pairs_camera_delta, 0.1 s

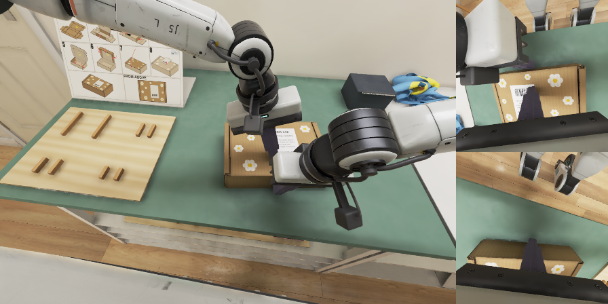R 122 88 469, -14 40 91, -99 -6 -13, 0. L 110 5 471, 32 57 76, -95 19 26, 0. Base. Head 9 53. Camera 1232, 0 -61 -79

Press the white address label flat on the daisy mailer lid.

R: position x=+1 y=+3 z=-6 rotation rx=+0.9 ry=+0.2 rz=+0.2 grip=+1 | L: position x=-1 y=+14 z=+8 rotation rx=-0.8 ry=-0.5 rz=+0.9 grip=+1 | base forward=+0 left=+0 turn_left=+0.0
